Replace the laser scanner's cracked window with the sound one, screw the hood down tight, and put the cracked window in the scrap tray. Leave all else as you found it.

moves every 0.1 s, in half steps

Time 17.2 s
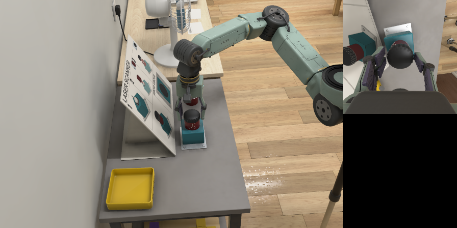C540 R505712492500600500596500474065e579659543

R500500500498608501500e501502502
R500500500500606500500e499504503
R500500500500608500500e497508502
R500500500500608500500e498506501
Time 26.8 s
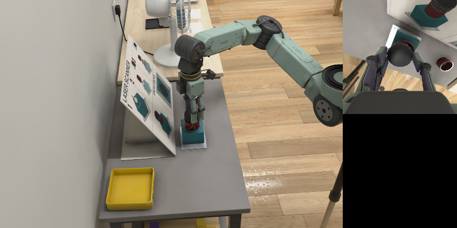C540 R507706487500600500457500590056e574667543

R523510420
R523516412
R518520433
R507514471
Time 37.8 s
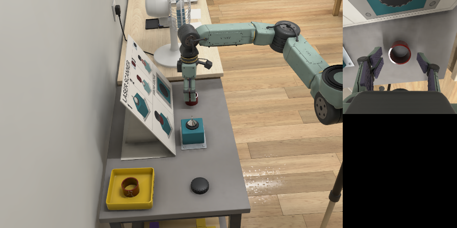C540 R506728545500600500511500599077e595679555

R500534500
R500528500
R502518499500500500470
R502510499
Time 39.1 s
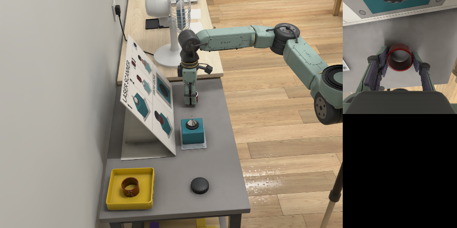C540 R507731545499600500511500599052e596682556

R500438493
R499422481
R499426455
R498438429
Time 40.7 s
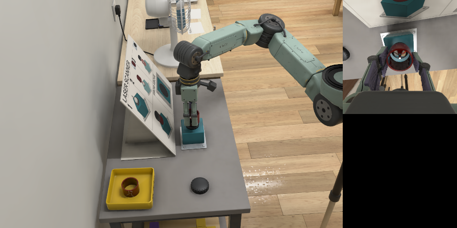C540 R505714492500600500512500599052e577666545

R500514500
hold
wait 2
R500502500
R501506502
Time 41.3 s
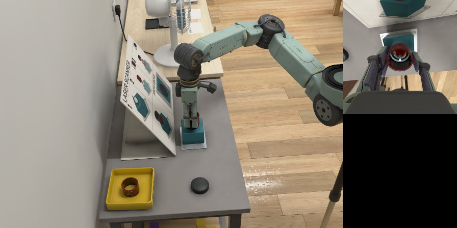C540 R505715492500600500512500599052e577667545

R501510502
R500512500
R500510500
R500508500
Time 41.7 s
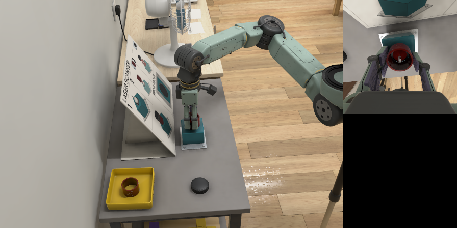C540 R505718492500600500512500599052e577668546

R500508500
R500506500
hold
hold
R500502500500500500511
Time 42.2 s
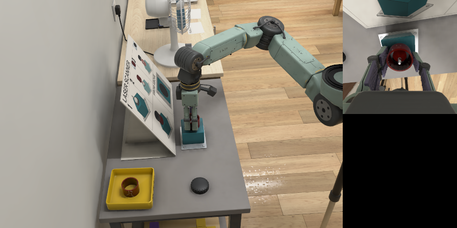C540 R505719492500600500512500599052e577669546

hold
hold
hold
hold
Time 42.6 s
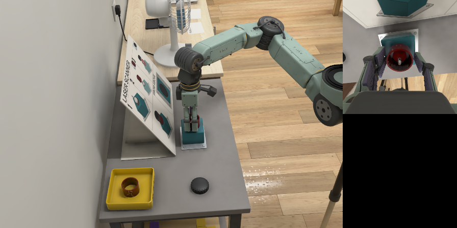C540 R505719492500600500512500599064e577669546

hold
R500490500500500500514
R500474500500498500500
R500454493500490500500
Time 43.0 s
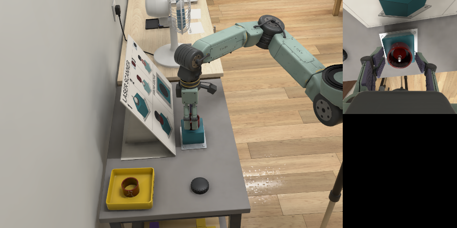C540 R505715492500600500510500600074e577668546

R499438481500478500500
R502444456500472500500
R503472426500470500500
R503494407502468499500
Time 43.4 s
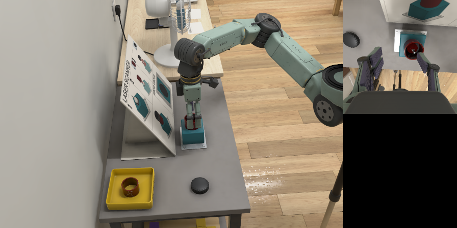C540 R506706480500600500489500599078e572663541

R503502400502468499500
R505504400500470500500
R505506400498468501500
R504506401498468501500
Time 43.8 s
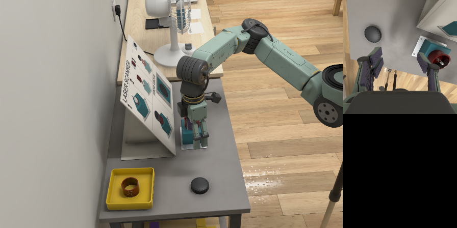C540 R507707458500600500465500594078e559663531

R504504401500470500500e448494443
R504516406500470500500e451500444
R504536413497468499500e454514449
R501558437497468499500
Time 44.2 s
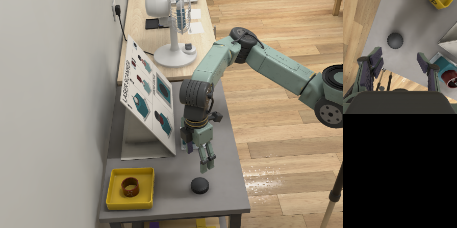C540 R508713438500600500443500582078e548663519

R501574466498468501500
R501574487498470501500
R501556497500470500500
R499534498500476500500
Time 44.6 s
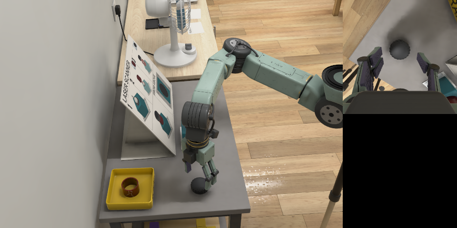C540 R508727435500600500426500567078e544672517

R500514500
R501502502498498501500
hold
hold
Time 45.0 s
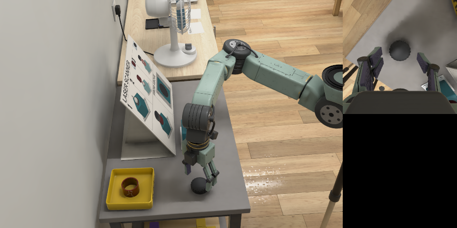C540 R508727435500600500424500565078e544673518

R500522500
R500542500
R501540502
R501528502500500500469
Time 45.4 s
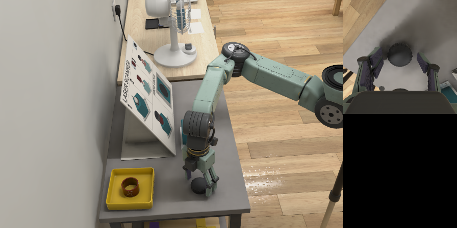C540 R508735435500600500424500565078e544676518

R500514500
R500506500
R500502500
hold
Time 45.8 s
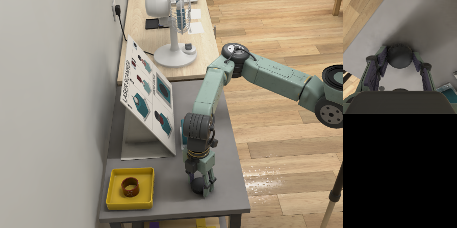C540 R508736435500600500424500565056e544677518

hold
hold
hold
R500482500500504500500
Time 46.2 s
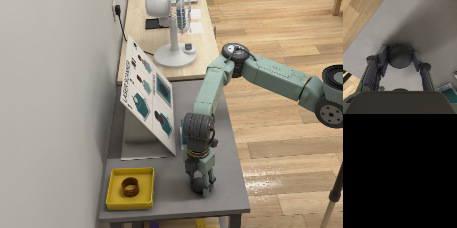C540 R508736435500600500425500566055e544677518

R500462500500508500500
R500438500500510500500
R499418506500512500500
R498412523502510499500
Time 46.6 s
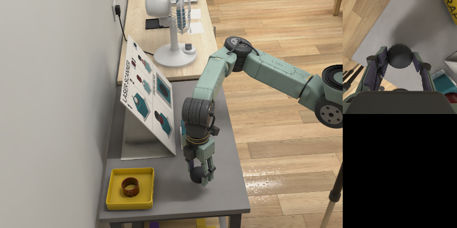C540 R508721436500600500430500571055e545671518

R498420544502510499500
R498440569500510500500
R496458587500510500500
R495472597502510499500
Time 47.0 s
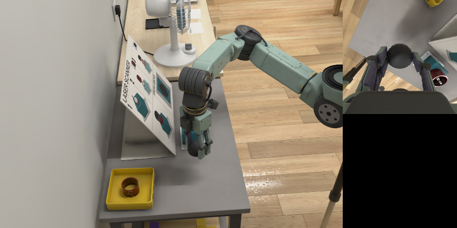C540 R507708452499600499436500577055e553665526

R495482597502510499500
R496488602500510500500
R496492602500510500500
R496494602502510499500
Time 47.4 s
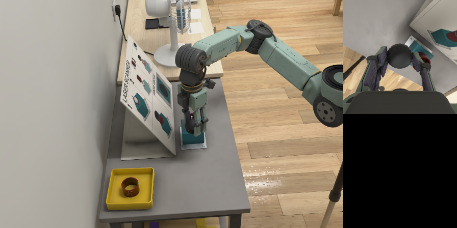C540 R506706475500600499442501581055e565667538

R497496596502510499500
R497502579502510499500e539502527
R497508560502510499500
R497514536501510502500
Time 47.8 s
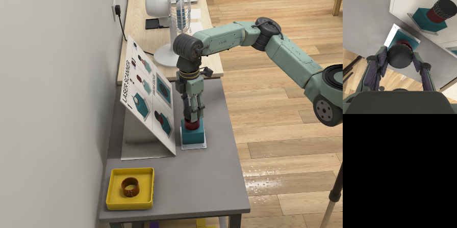C540 R505707491500600499448501585055e574669544

R499518517501510502500
hold
R498504501
hold
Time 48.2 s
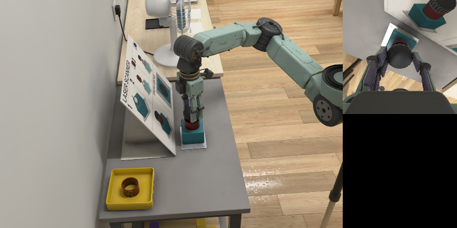C540 R505709492500600500451500587055e575670545

R500500500
hold
R500502500
R499506498
R499508498
R500508500
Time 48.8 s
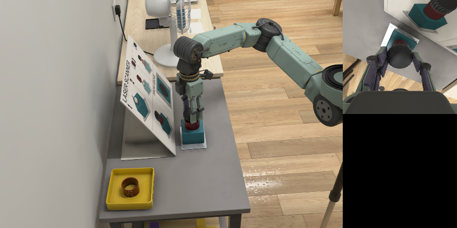C540 R505710492500600500451500587055e575670545

R500510500
R500510500
R500506500
hold
hold
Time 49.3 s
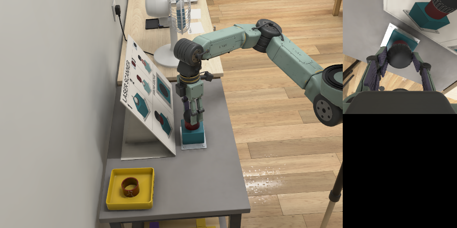C540 R505711492500600500451500587055e575671546

R500502500500524500500
R500502500500552500500
R500502500500578500500
R500502500500598500500
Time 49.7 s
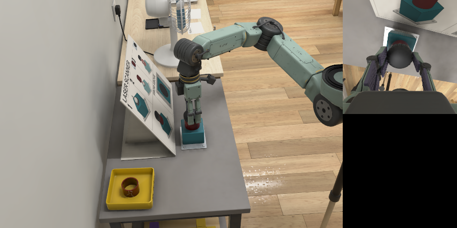C540 R505711492500600500485500599055e576669545

R500502500500608500500
R500502500500608500500e513464494
R500502500500610500500
R500502500500610500500
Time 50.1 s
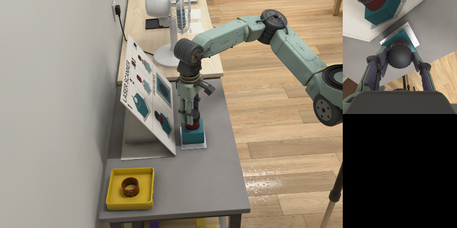C540 R505711492500600500562500579055e578661544

R499502498500610500500e503490498
R499502498500610500500
R499502498500610500500e500500500
R499502498500608500500e499506503
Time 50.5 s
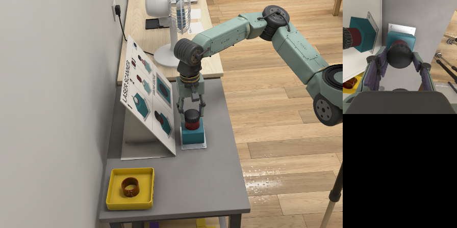C540 R506711492500600500600500506055e579659543

R499502498500610500500e503498501
R499502498500610500500e501502502
R499502498500610500500e501502502
R499502498500608500500e499508503
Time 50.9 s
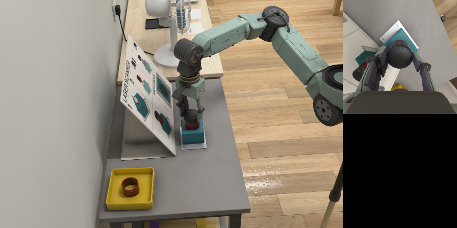C540 R506711492500600500571500430055e579658543

R499502498500608500500
R499502498500608500500e498504501
R499502498500610500500e498502501
R499500498500610500500e501500502
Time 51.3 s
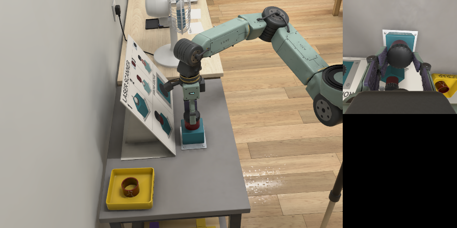C540 R506712492500600500496500400055e579658543

R497502499500608500500e501502502
R497502499500610500500e498506501
R497500499500608500500e498504501
R497500499500610500500e502496499
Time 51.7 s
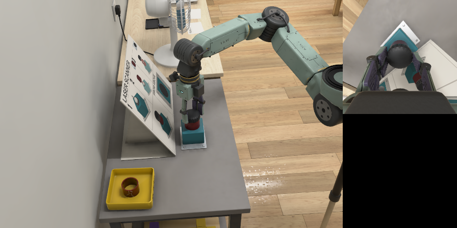C540 R505712492500600500424500435055e579659543

R498500501500610500500e501502502
R498500501500610500500e502494499
R500500500500610500500e500500500
R500500500500602500500e500502500
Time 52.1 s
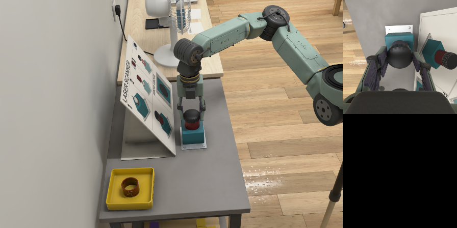C540 R505712492500600500401500513055e579659543

R500500500500564500500
R500500500500522500500
hold
hold
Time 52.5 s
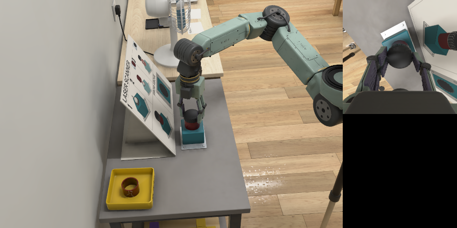C540 R505712492500600500409500541055e579658543

R500500500500494500510
R500500500500482500500
R500500500500446500500
R500500500500410500500
